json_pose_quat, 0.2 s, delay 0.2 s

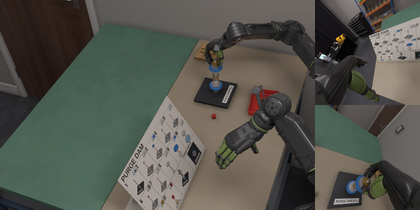R 398 -559 196, -1 1 -100, 53 -85 -1, 32, tips 14 23 124, 24 70 125, 6 71 125, -10 41 61, -22 40 55. L 525 75 364, 0 0 -100, -100 0 0, 96, tips 15 12 123, 21 -106 124, 4 -106 125, -13 -107 122, -28 -104 102. Base. Camera 838 887 1459, -8 -71 -70, -97 21 -10
{"right": {"position": [0.398, -0.559, 0.196], "rotation": [0.005, -0.961, -0.278, 0.002], "gripper": 0.032, "thumb": [0.014, 0.023, 0.124], "index": [0.024, 0.070, 0.125], "middle": [0.006, 0.071, 0.125], "ring": [-0.010, 0.041, 0.061], "little": [-0.022, 0.040, 0.055]}, "left": {"position": [0.525, 0.075, 0.364], "rotation": [0.000, 0.707, -0.707, -0.001], "gripper": 0.096, "thumb": [0.015, 0.012, 0.123], "index": [0.021, -0.106, 0.124], "middle": [0.004, -0.106, 0.125], "ring": [-0.013, -0.107, 0.122], "little": [-0.028, -0.104, 0.102]}, "base": [0.000, 0.000, 0.000]}

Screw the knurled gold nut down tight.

{"right": {"position": [0.396, -0.561, 0.197], "rotation": [0.001, -0.762, -0.647, -0.001], "gripper": 0.030, "thumb": [0.014, 0.024, 0.124], "index": [0.024, 0.069, 0.125], "middle": [0.006, 0.069, 0.126], "ring": [-0.010, 0.041, 0.065], "little": [-0.021, 0.039, 0.060]}, "left": {"rotation": [-0.001, 0.707, -0.707, -0.001]}}
